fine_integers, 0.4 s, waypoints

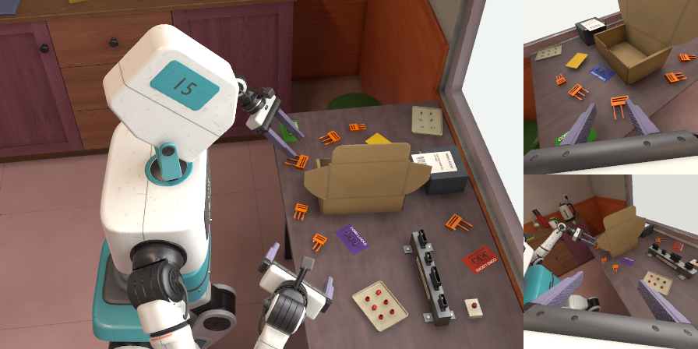R 349 -133 1037, 18 79 -59, 83 -44 -34, 128. L 372 448 807, 66 -26 -71, -37 -93 0, 68. Base. Camera 258 -986 2339, 1 65 -76, 100 -2 -1
34913,-13337,103662,-20726,-10157,-7350,12800,37193,44818,80685,27273,-5155,11278,6820,0,0,0

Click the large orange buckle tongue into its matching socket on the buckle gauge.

34916,-13335,103662,-20724,-10156,-7349,12800,35161,43040,80697,27345,-5048,11266,6820,1,-1,-1
